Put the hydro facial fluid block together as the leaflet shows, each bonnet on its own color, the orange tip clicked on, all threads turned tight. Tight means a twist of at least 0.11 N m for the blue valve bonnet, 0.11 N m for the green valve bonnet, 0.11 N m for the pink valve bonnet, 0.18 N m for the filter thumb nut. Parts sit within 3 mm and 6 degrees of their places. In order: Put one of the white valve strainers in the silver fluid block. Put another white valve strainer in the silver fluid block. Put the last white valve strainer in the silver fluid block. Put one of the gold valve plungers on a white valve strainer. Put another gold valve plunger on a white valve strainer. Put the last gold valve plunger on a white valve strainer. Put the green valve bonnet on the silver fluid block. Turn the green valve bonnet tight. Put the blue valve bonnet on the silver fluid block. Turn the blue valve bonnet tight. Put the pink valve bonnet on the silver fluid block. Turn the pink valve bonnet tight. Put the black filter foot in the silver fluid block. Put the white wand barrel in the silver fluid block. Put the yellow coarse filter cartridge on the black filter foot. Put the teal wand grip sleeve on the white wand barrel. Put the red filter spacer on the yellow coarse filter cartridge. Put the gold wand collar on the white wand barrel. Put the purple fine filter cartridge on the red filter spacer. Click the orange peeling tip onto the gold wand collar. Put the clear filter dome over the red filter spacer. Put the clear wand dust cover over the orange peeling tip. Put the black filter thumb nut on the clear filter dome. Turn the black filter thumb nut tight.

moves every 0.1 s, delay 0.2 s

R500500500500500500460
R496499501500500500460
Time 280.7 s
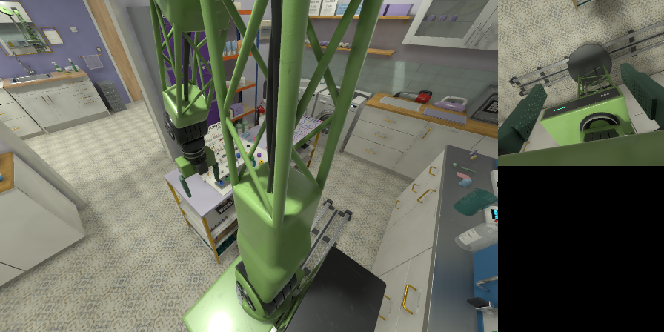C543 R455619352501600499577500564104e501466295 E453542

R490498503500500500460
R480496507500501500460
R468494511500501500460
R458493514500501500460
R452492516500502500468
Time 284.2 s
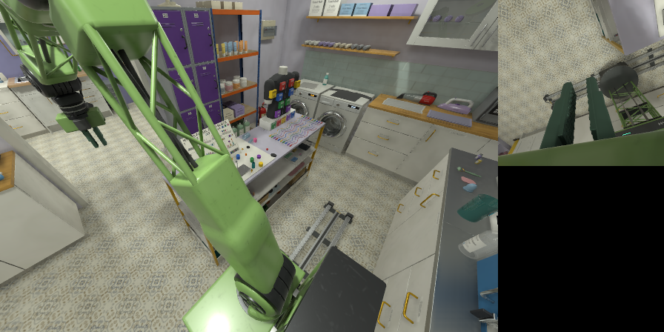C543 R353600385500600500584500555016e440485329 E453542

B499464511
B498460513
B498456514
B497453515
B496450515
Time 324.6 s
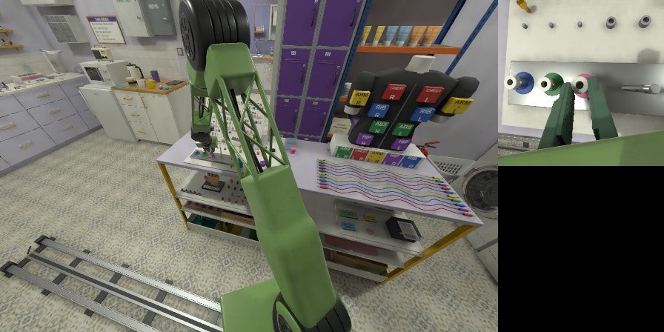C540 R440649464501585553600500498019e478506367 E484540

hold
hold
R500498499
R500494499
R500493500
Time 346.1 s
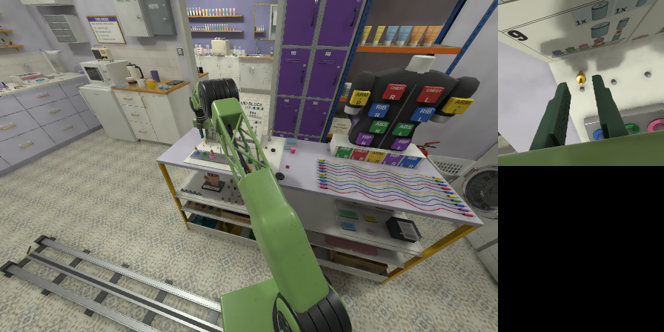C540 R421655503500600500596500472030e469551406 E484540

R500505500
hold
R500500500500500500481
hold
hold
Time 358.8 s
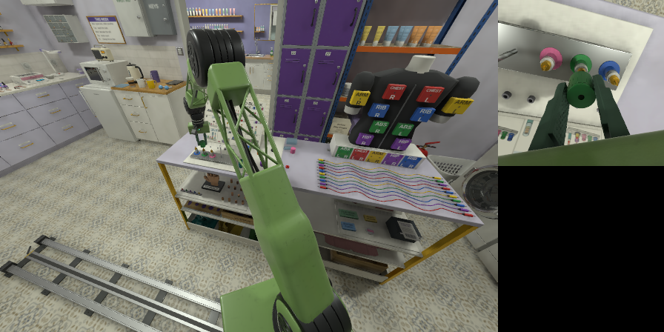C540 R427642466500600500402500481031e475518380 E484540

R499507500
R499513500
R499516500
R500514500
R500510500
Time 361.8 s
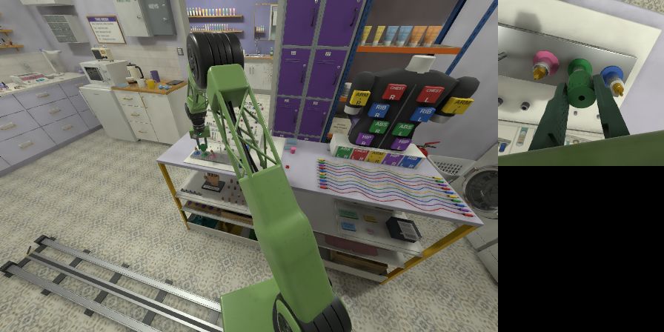C540 R426649466498600502402499480031e474520381 E484540

R500503500
hold
R500501500
R501501501
R500501501
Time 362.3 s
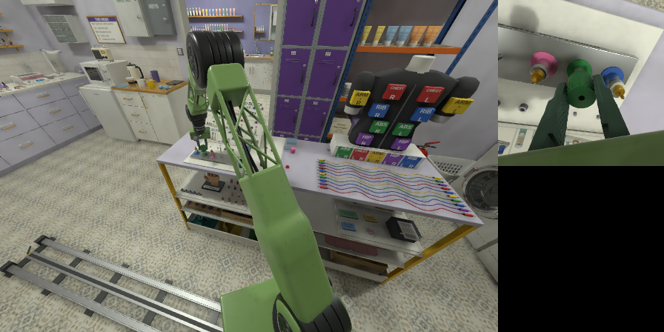C540 R426650466497600505402498480031e474519380 E484540

hold
R499500500
R499502500
R500503500
hold
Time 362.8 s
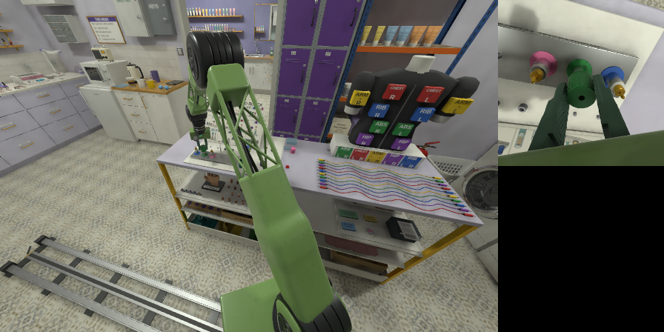C540 R426650466497600505402498480031e474519381 E484540

hold
hold
R500504500
R500508500
R500509500
R500507500
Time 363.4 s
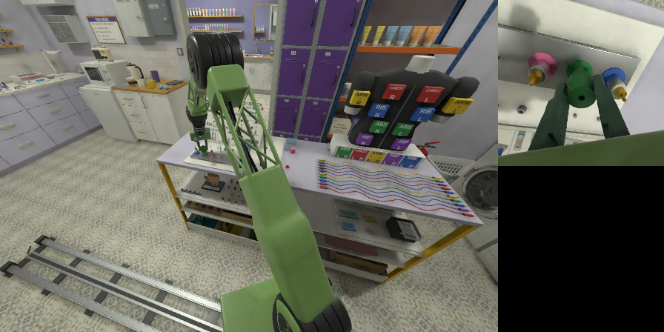C540 R426652466497600505402498480031e474520381 E484540

R500507500
hold
hold
hold
R500506500500500500510
R500506500500500500509
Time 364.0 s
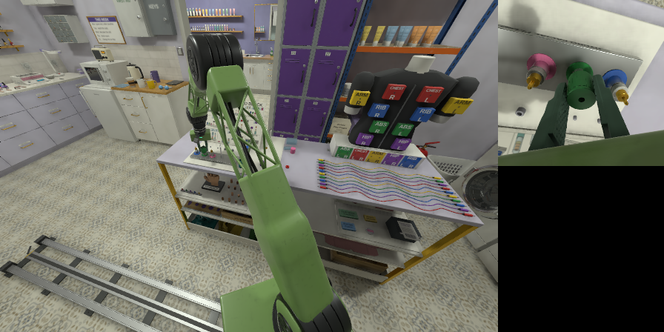C540 R426653466497600505402498480031e473520382 E484540

hold
hold
R500498499499500499500
R500498499496500498500
R500498499495500498488
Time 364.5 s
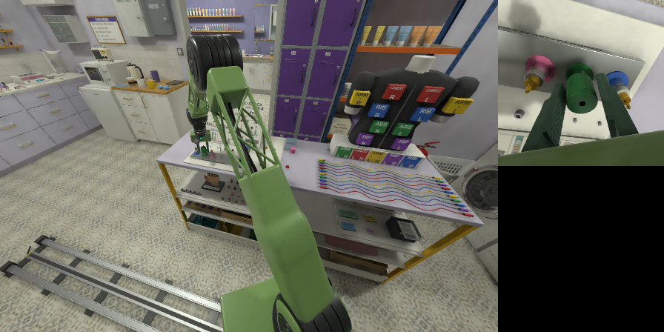C540 R426654466497600505402498480040e473521382 E484540

hold
R500500500
hold
hold
hold
R500501500
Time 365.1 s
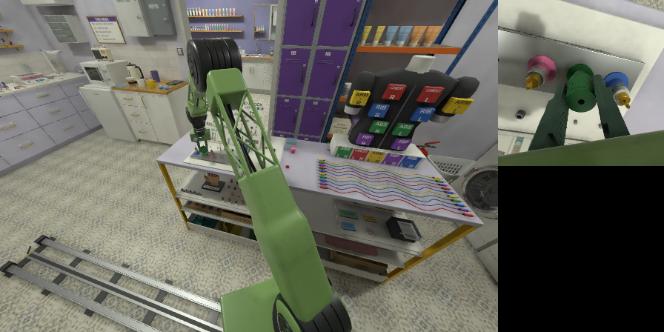C540 R426654465499600500402499480031e473523383 E484540

R500502500500503499500
R500502500500517500500
R500502500500532500500
R500502500500539500500
R500502500500540500500
R500502500500540500500
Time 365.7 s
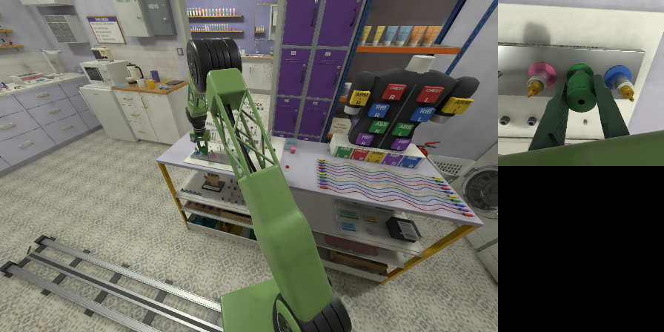C540 R426654466500600500400500505031e472523383 E484540

R500502500500540500500
R500502500500539500500
R500502500500539501500
R499502500500540501500
R499502500500540500500
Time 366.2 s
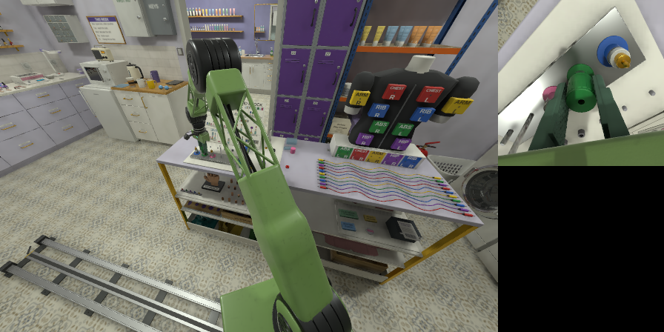C540 R426654466500600500431500572031e472523383 E484540

R500502500499540500500
R500502500499540500500
R500502500500540500500
R499502500500540500500
R499502500500540500500
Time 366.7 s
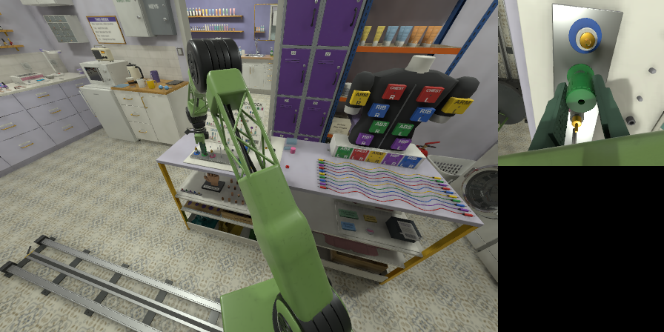C540 R426654466500600500500500600031e472523384 E484540

R500502500500540500500
R500502500500540500500
R500502500500540500500
R499502500500540500500
R499502500500540500500
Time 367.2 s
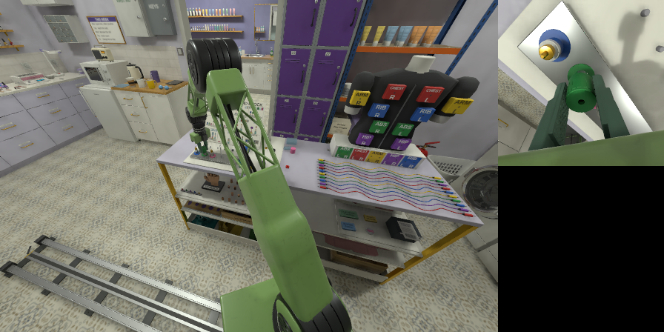C540 R426654466500600500569500572031e472523383 E484540

R500502500500540501500
R500502500500540501500
R500502500500540500500
R500502500500540500500
R500502500500540500500
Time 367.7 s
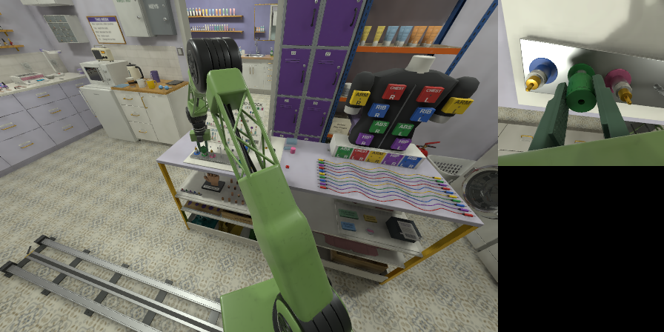C540 R426654465500600500600500505031e473523383 E484540

R500502501500540500500
R499502501500540500500
R500502500500540500500
R500502500500539500500
R500502500500539501500
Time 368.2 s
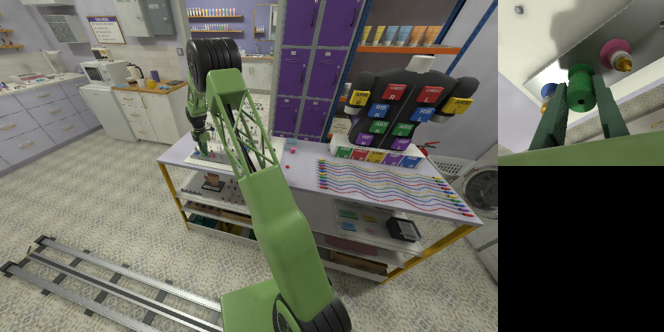C540 R426654466500600500575500434031e472523383 E484540

R500502500500540501500
R500502500499540500500
R500502500499540500500
R500502500500540500500
R500502500500540500500
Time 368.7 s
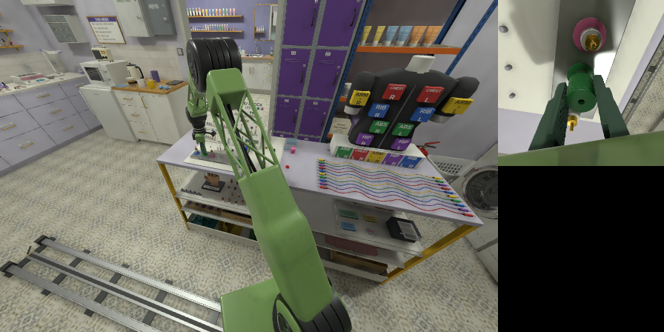C540 R426654466500600500510500401031e472523383 E484540

R500502500500540500500
R500502500500540500500
R500502500500534500500
R500502500500518500500
hold
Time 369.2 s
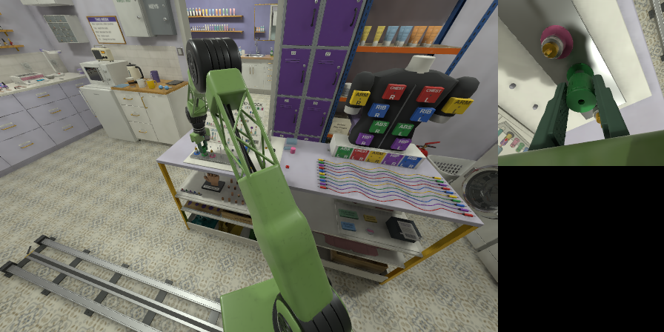C540 R426654466500600500439500421031e472523383 E484540

hold
R500502500500500500510
R500502500500500500507
hold
hold
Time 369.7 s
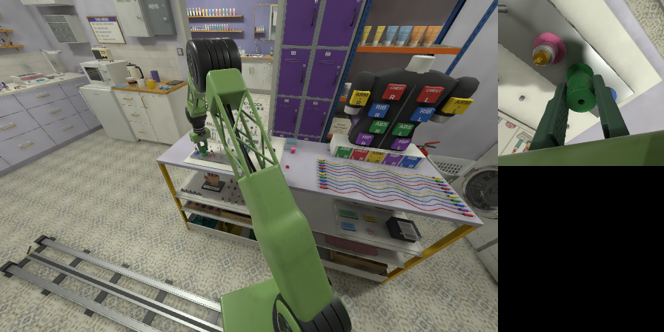C540 R426654466500600501427501432031e472523383 E484540

R500500500500499500500
R500500500500487500500
R500500500500470500500
R500500500500462500500
R500500500500461500500
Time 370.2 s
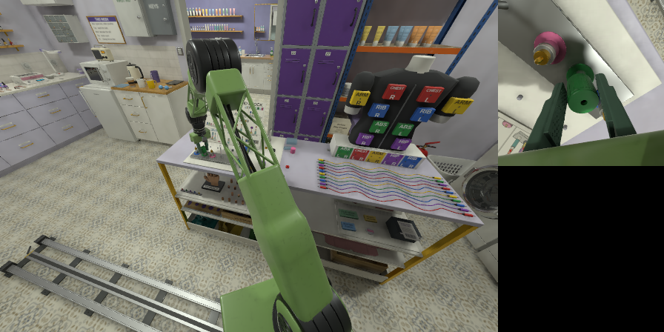C540 R426654465500600500433500426038e472523383 E484540

R500500500500461500500
R500500500500460500500
R500500500500460500500
R500500500500461499500
R500500500500461499500
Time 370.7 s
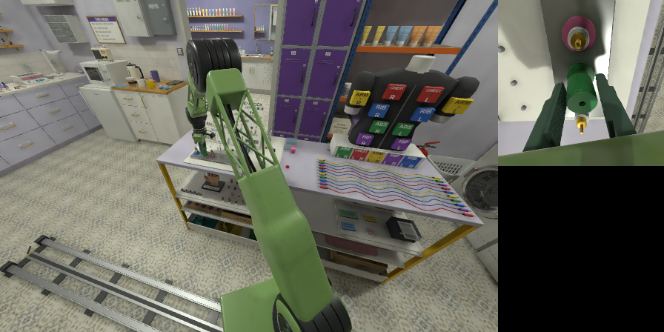C540 R426654466500600500502500400038e472523383 E484540

R500501500500460500500
R501500500500460500500
R500500500500461500500
R500500500500461500500
R500500500500460500500
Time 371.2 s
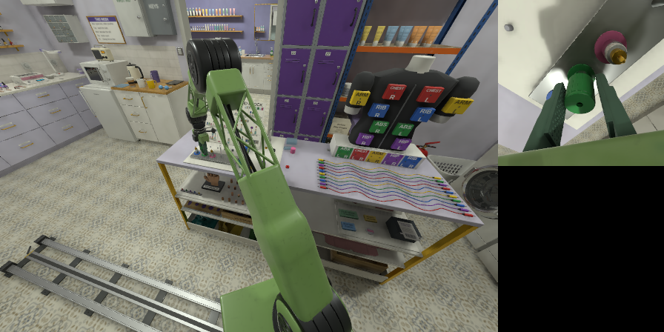C540 R426654466500600500571500429038e472523383 E484540

R500500500500460500500
R500500500500461499500
R500500500500461499500
R500500500500460500500
R500500500500460500500
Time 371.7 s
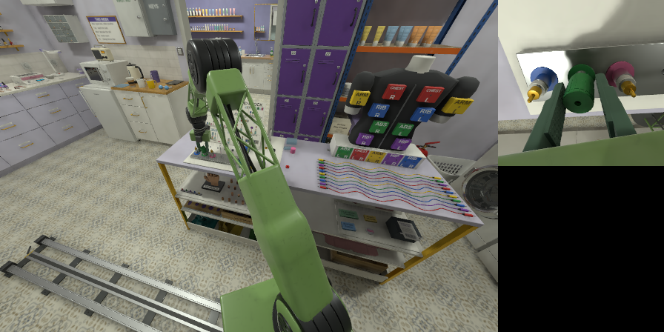C540 R426654466500600500600500497038e472523383 E484540

R500500500500461500500
R500500500500461500500
R500500500500460500500
R500500500500460500500
R500500500500461499500
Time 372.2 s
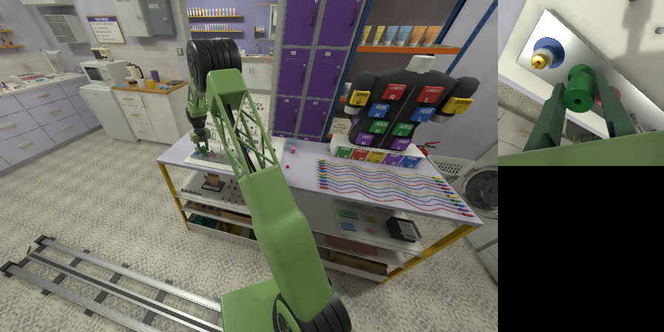C540 R426654466500600500574500567038e472523383 E484540

R500500500500461499500
R500500500500460500500
R500500500500460500500
R500500500500461500500
R500500500500461500500
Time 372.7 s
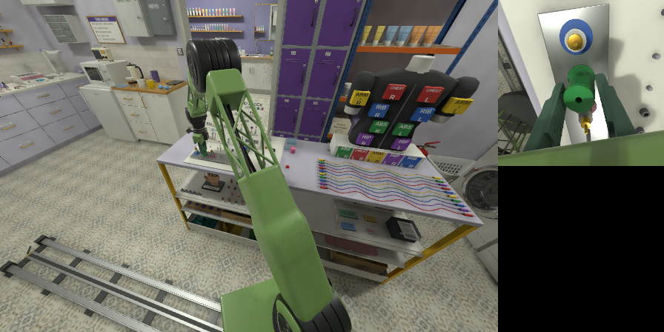C540 R426654466500600500506500600038e472523384 E484540

R500500500500460500500
R500500500500463500490
R500500500500478500500
R500500500500493500500
hold
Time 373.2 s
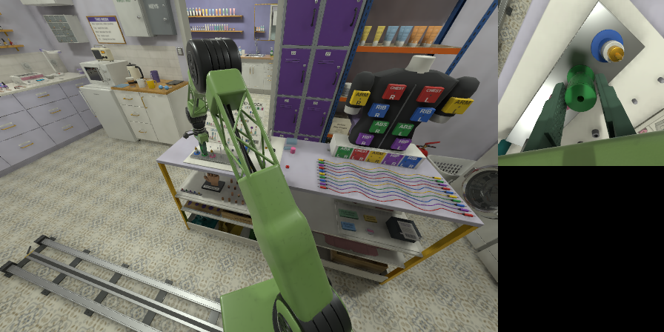C540 R426654466500600500437500578034e472523384 E484540

R500500500500503500500
R500500500500517500500
R500500500500532500500
R500500500500538500500
R500500500500539500500
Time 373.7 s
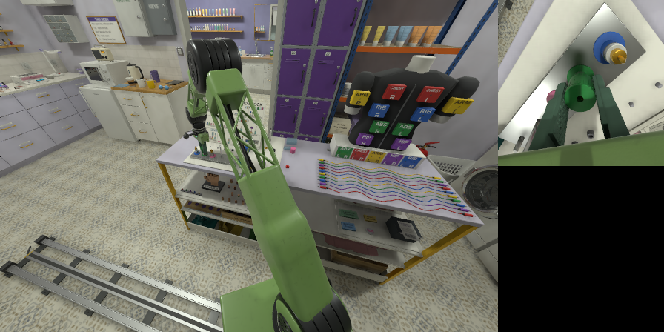C540 R426654465500600500441500581031e472523384 E484540

R500500500500540500500
R500500500500540500500
R500500500500539500500
R500501500500539500500
R500501500500540500500
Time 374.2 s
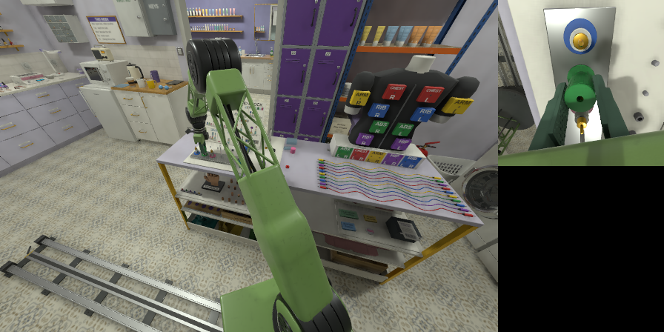C540 R426654466500600500512500599031e472523384 E484540

R500501500500540500500
R500501500500539501500
R500501500500539501500
R500501500500540500500
R500501500500540500500
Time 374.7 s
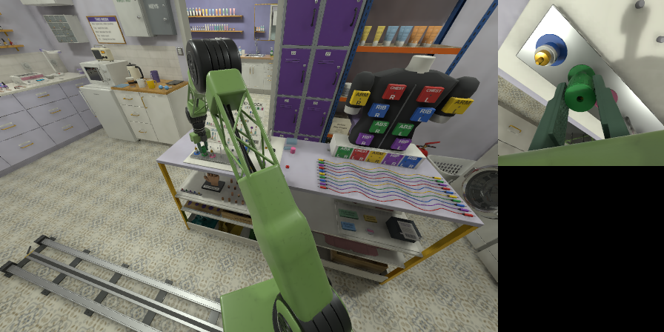C540 R426654466500600500577500564031e472523384 E484540

R500501500500539500500
R500501499500539500500
R500501499500540500500
R500501499500540501500
R500501500500540501500
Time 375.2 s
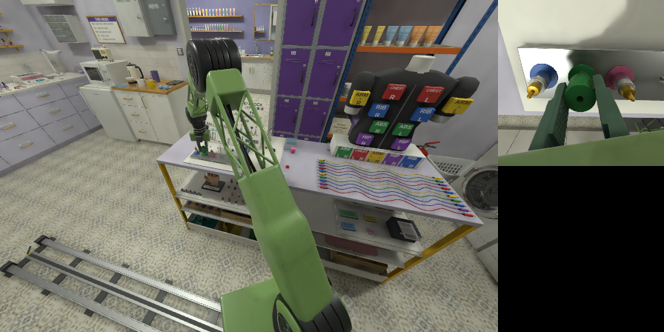C540 R426654466500600500600500492031e472523383 E484540

R500501499499539500500
R500502499499539500500
R500502500500540500500
R499501500500540500500
R499501499500539501500
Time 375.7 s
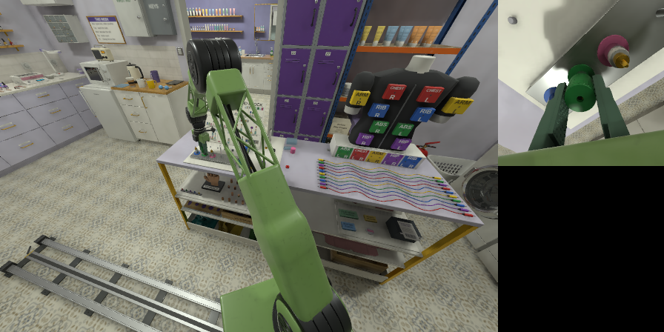C540 R426654466500600500567500425031e472523384 E484540

R499501499500539501500
R499502500500540500500
R499502500500540500500
R499502499500539501500
R499502500500539501500
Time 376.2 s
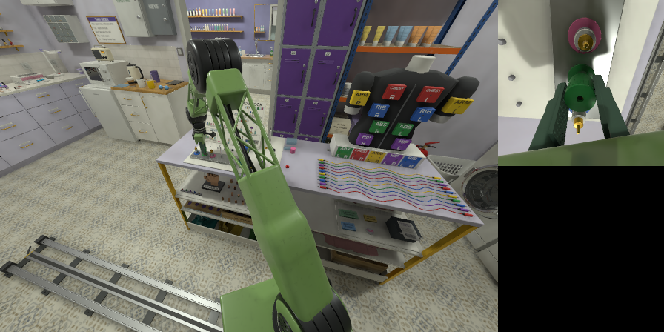C540 R426654466500600500496500400031e472523384 E484540

R499502500500540500500
R499502500500535500500
R499502500500519500500
hold
R499502500
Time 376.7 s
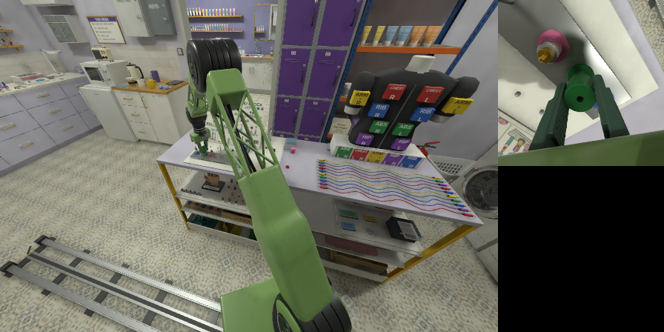C540 R427654466500600500430500428031e472523384 E484540

R499502500500500500500
hold
hold
R499502500500499500507
hold
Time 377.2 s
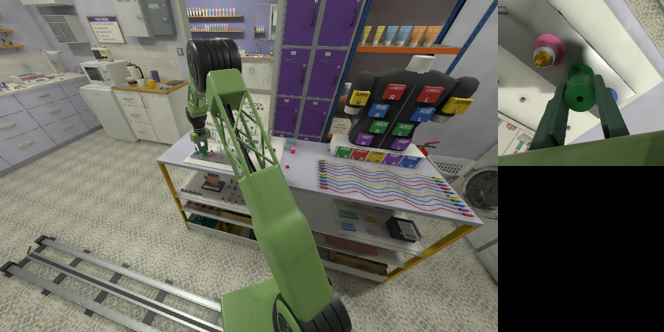C540 R426654466500600500426500432031e472523384 E484540

hold
hold
R500500500500495501500
R500500500500480500500
R500500500500466500500
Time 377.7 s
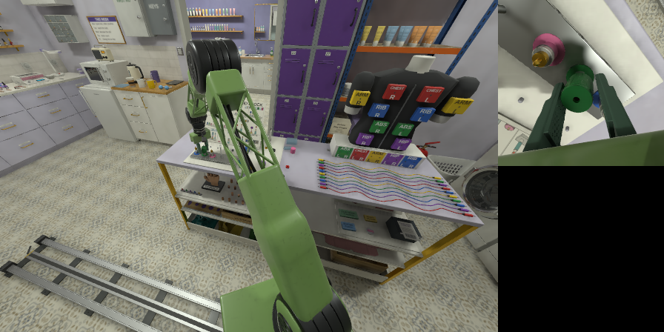C540 R426655465500600500427500431038e472523384 E484540

R500500500500461500500
R501500500500460500500
R500500500500460500500
R500500500500461500500
R500500500500461500500
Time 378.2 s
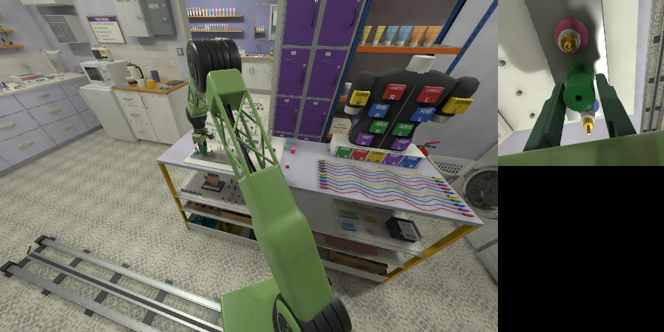C540 R426655465500600500485500401038e472523384 E484540

R500500500500460500500
R500500500500460500500
R500500500500461500500
R500500500500461500500
R500500500500460500500
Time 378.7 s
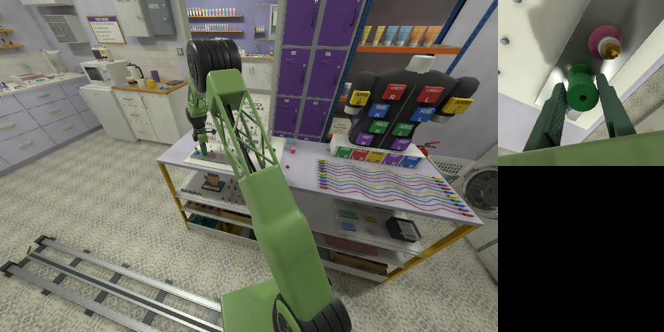C540 R426655465500600500558500418038e472523384 E484540

R500500500500460500500
R500500500500461500500
R500500500500461500500
R500500500500460500500
R500500500500460500500
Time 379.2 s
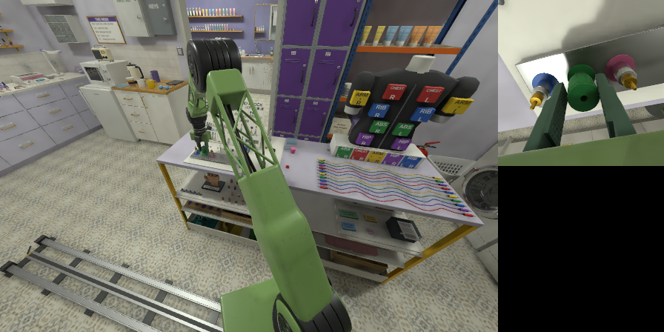C540 R426655465500600500598500481038e472523384 E484540

R500500500501461500500
R500500500501461500500
R500500500500460499500
R500501500500460499500
R499500500500461500500
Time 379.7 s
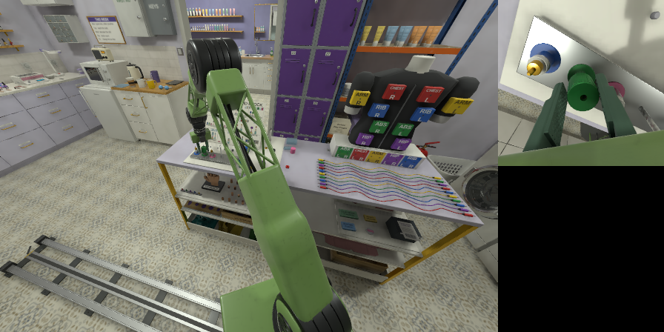C540 R426655465500600500584500554038e472523383 E484540

R500500500500461500500
R500500500500460500500
R500500500500460500500
R500500500500461500500
R500500500500461500500
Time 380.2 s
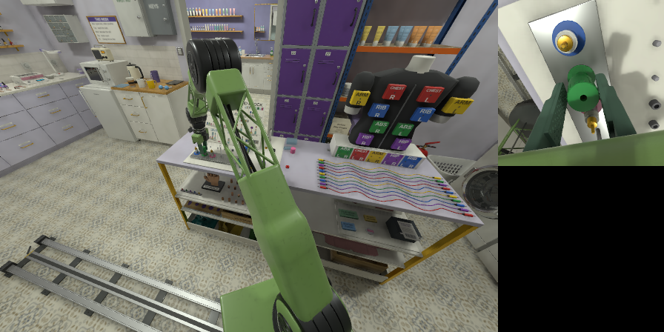C540 R426655465500600500523500597038e472523384 E484540

R500500500500460499500
R500500500500460499500
R500500500500461500500
R500500500500469500490
R500500500500484500500
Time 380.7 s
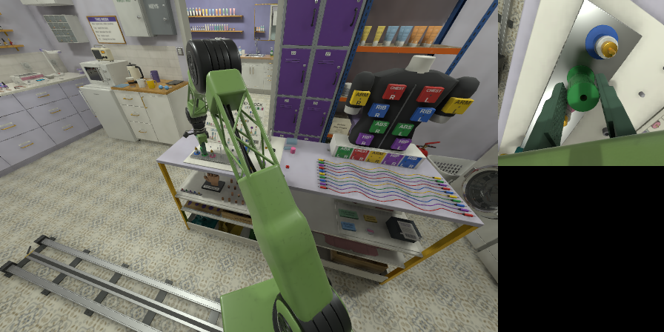C540 R426655465500600500449500586038e472523384 E484540

hold
hold
R500500500500508500500
R500500500500524500500
R500500500500536500500
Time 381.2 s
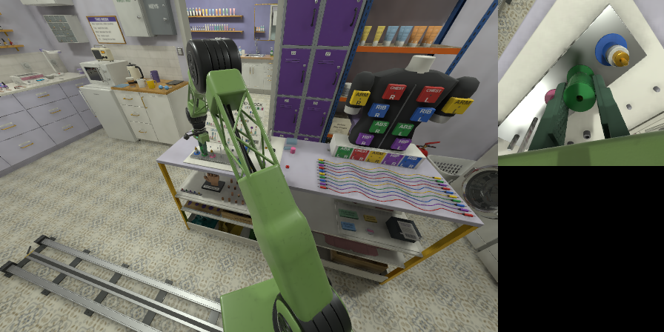C540 R426655465500600500433500574031e472523384 E484540

R500500500500539500500
R500500500500539500500
R500500500500539500500
R500500500500540500500
R500500500500540501500
